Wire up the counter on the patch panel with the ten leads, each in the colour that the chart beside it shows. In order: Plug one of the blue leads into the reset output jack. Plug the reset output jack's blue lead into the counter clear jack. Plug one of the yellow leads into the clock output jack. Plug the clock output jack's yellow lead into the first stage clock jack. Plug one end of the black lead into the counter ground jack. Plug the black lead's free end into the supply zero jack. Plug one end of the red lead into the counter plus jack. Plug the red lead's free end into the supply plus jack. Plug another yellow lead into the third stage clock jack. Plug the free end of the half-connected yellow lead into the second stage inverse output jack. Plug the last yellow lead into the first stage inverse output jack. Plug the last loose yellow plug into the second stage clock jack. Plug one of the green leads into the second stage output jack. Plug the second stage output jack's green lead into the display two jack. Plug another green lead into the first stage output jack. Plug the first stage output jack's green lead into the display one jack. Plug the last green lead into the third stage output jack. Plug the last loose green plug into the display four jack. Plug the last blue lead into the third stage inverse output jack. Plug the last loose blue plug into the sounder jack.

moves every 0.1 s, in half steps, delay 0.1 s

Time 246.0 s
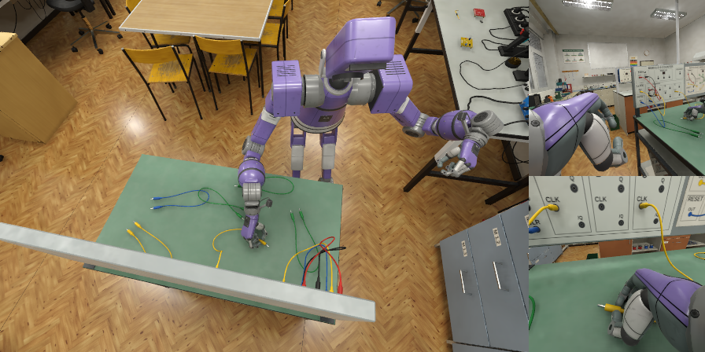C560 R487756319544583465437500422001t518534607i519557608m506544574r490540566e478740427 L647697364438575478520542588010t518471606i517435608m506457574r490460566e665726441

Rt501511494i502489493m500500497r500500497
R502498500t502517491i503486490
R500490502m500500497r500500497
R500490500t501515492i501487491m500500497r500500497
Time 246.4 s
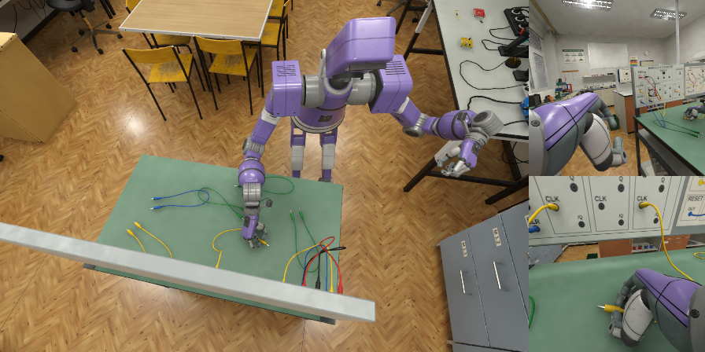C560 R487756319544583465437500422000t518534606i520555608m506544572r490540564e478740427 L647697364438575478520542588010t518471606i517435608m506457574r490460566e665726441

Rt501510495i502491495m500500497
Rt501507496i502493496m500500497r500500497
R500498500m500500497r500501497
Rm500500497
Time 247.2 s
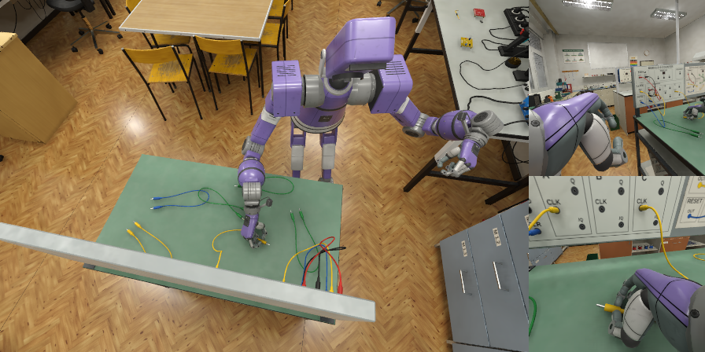C560 R487754319544583465437500422000t518534606i520555608m506544565r490541557e478740427 L647697364438575478520542588010t518471606i517435608m506457574r490460566e665726441

R502488500498500500500t502512494i501489493r500502499
R502472498
R500452496500500498500m500500499
R490438488504502488500
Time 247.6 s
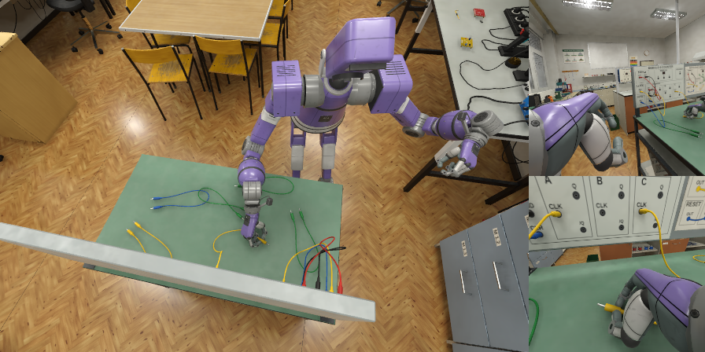C560 R487750319544582464437500422001t518534606i519555608m506545563r490543556e477739425 L647697364438575478520542588010t518471606i517435608m506457574r490460566e665726441

R478436476514506470500t501512494
R470442468522512458500
R470458470530520454500
R474474476534528458500
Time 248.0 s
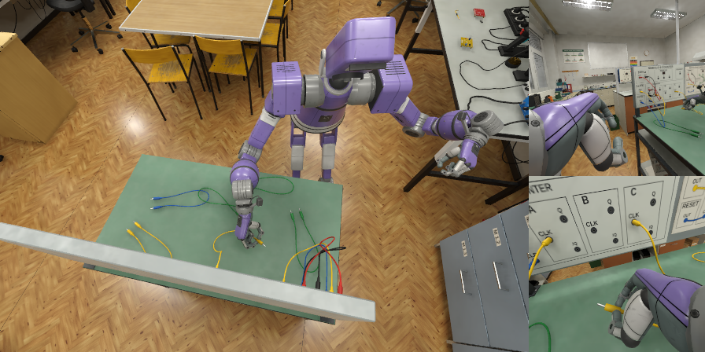C560 R484738315558576469435519426001t517534606i519555608m506545562r490543556e475734414 L647697364438575478520542588010t518471606i517435608m506457574r490460566e665726441

R478482480536534464500t502513493i503488492
R480486482536542470500t501512494i502489493
R482486484536548474500t502513493i503488492
R484486486532552478500t502515491i503486490
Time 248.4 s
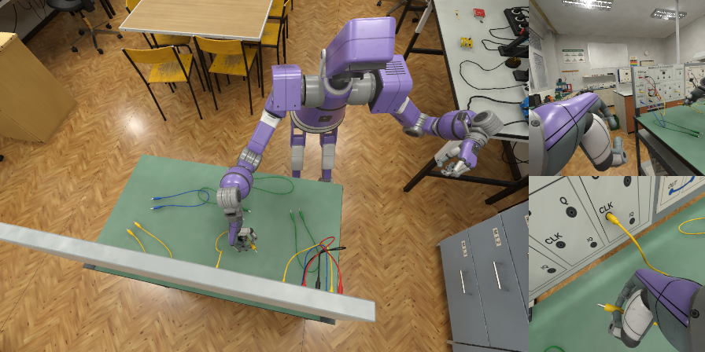C560 R480733310570565471431554453001t518534606i519555608m506545562r490543556e476727400 L647697364438575478520542588010t518471606i517435608m506457574r490460566e665726441

R484486484530552482500t502518489i501483488
R484484480528554484500t502520488i504482487
R482480474524558486500t503522486i505480485
R480480464520556486500t503524484i505478482
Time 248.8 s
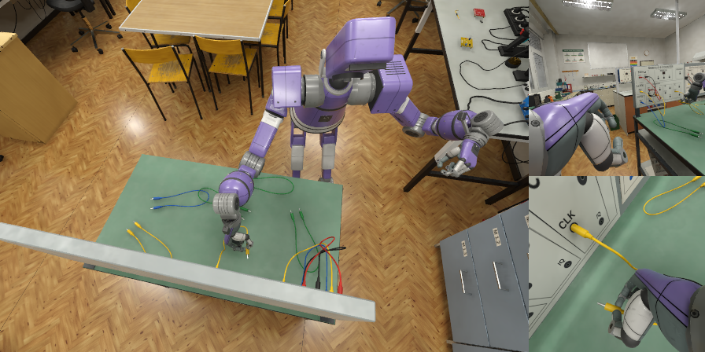C560 R476730306567562459430571495000t518535606i519555608m506545562r490543556e479720390 L647697364438575478520542588010t518471606i517435608m506457574r490460566e665726441

R480480454516546488500
R480482452510532494500
R486490454
R490498462500504500500
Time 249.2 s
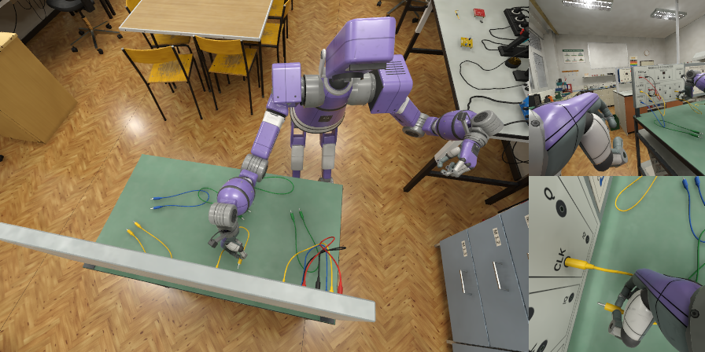C560 R471726297556563446440576527000t518535607i519555608m506545562r490543556e483709380 L647697364438575478520542588010t518471606i517435608m506457574r490460566e665726441

R494500474
R496498484
R498498490
R498500496
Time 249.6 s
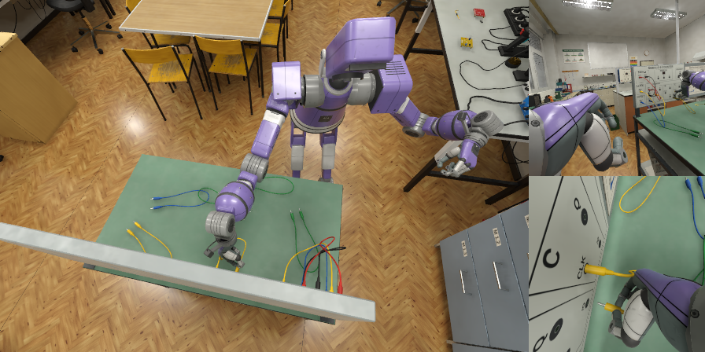C560 R470725290555563445441576528000t518535607i519555609m506545562r490543556e483702376 L647697364438575478520542588010t518471606i517435608m506457574r490460566e665726441

hold
Ri505478483
Rt502519488i504481487m500501499r500500499
Rt502515491i503485490m500501498r500501499
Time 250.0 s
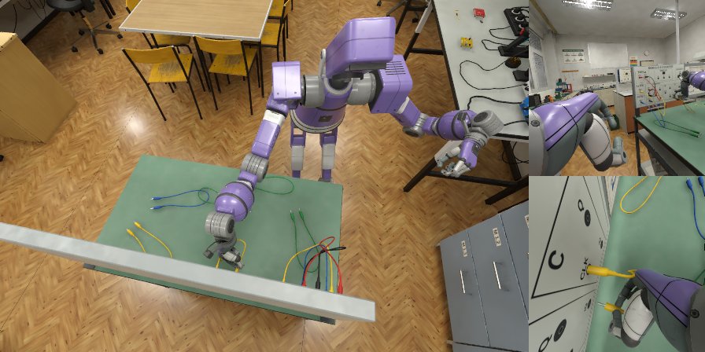C560 R470725290555563445441576528000t518535607i519556609m506545562r490543556e483702376 L647697364438575478520542588010t518471606i517435608m506457574r490460566e665726441

R500498498498496500500t501513493i502487492m500501499
R498498496494490502500
R494498496492486504500i502487492m500500501r500499501
R494496496490484504500
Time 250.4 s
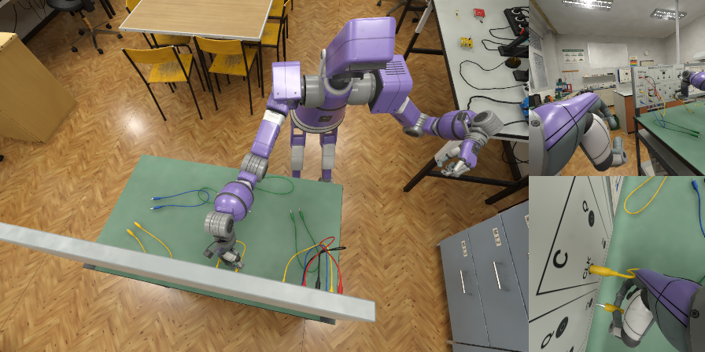C560 R469725289557562445439576523001t517535607i521555609m506546561r490544555e483702376 L647697364438575478520542588010t518471606i517435608m506457574r490460566e665726441

R496494494492486502500
R496498490t502514492i502486491
R498498488t503516490i504484489
R498500488t503519489i504482487
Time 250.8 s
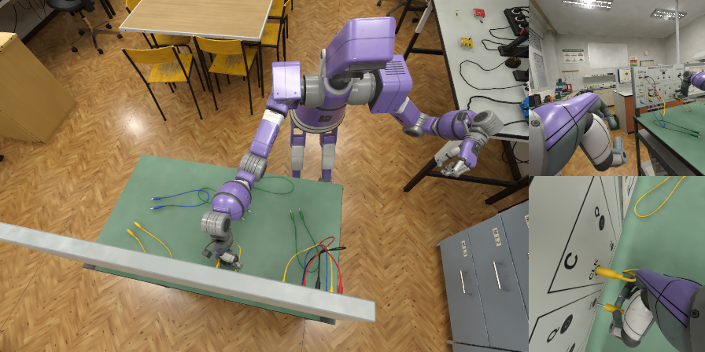C560 R468725288560560447437576515001t517535607i519555609m506546562r490543556e482702377 L647697364438575478520542588010t518471606i517435608m506457574r490460566e665726441

R500500490t503521487i504480485
R500500492500500500500t503523485i505478483
R500498492t504525483i506476481
R502500492500500502500
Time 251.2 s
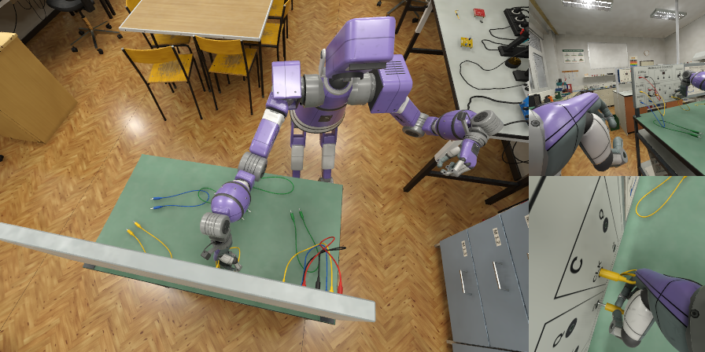C560 R468724287560559446437577515000t517535607i519555609m506546562r490543556e482700376 L647697364438575478520542588010t518471606i517435608m506457574r490460566e665726441

R502500492
hold
hold
R502500502
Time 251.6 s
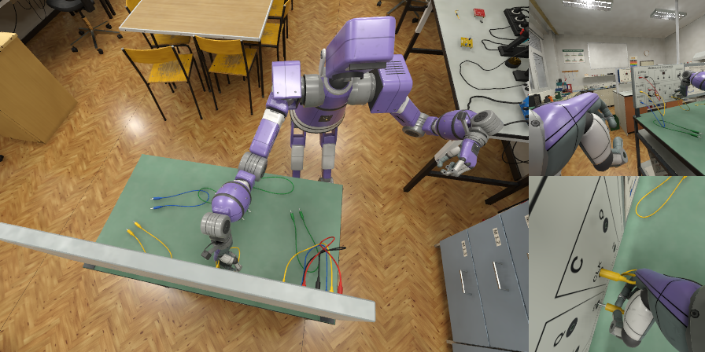C560 R468724287559559446437576515000t516535607i518555609m506546562r490543556e482700376 L647697364438575478520542588010t518471606i517435608m506457574r490460566e665726441

R504500510500498500500
R504502516
R504500516
Rt503521486i505479484
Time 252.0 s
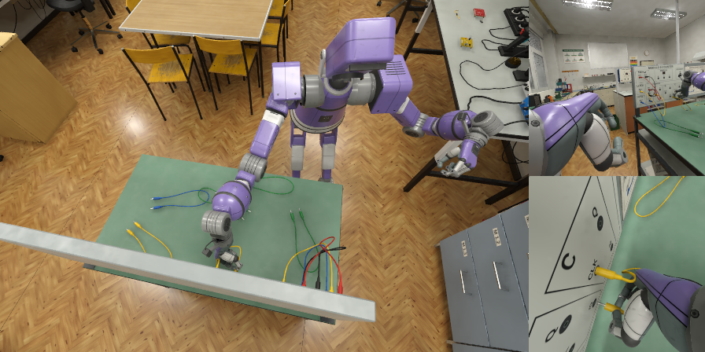C560 R468724289560559446437576514000t517535607i518555609m506546562r490543556e481703377 L647697364438575478520542589010t518471606i517435608m506457574r490460566e665726441

Rt502517490i504483488m500500499r500501499
Rt502513493i503487491
Rt501513493
Rm500500501
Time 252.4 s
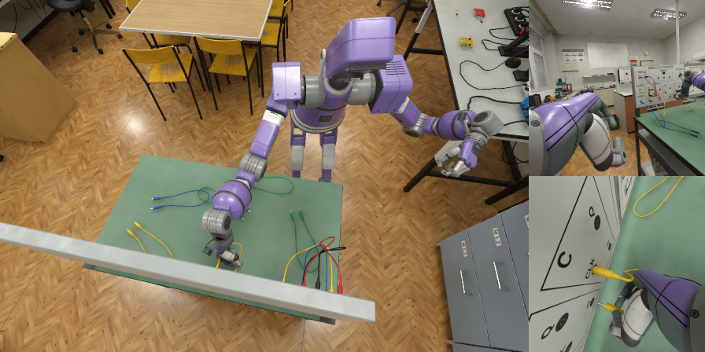C560 R468724289560559446437576514000t517535607i518555609m506546561r490544555e481704378 L647697364438575478520542588010t518471606i517435608m506457574r490460566e665726441

R502500496500498500500
R502500490500496498500
R502500488
R500500490
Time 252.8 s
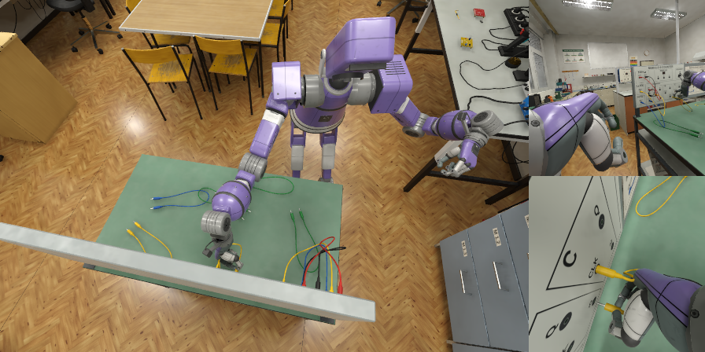C560 R469724288561559447437577513000t517535607i518555609m506546562r490544555e481703377 L647697364438575478520542588010t518471606i517435608m506457574r490460566e665726441

R498500492
R498500492t502515491i504485490r500499501
R498500492t502518489i504483488
R498498492498500502500t502520487i504481486
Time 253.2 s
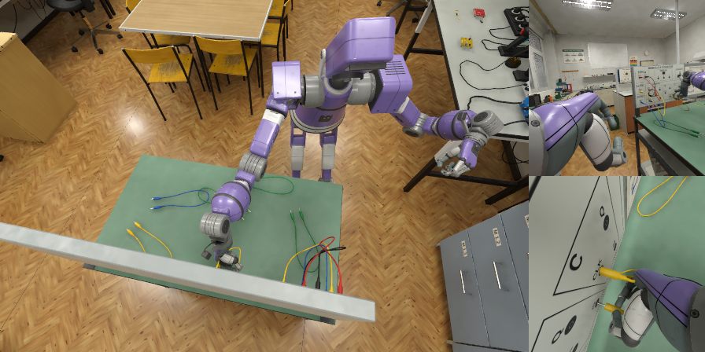C560 R468725287561559447438577513000t517535607i518555609m506546562r490543555e482701376 L647697364438575478520542588010t518471606i517435608m506457574r490460566e665726441

Rt503522486i505479484
R502498496500500500500t503524484i505478482
R502498496t504525483i506477481
hold
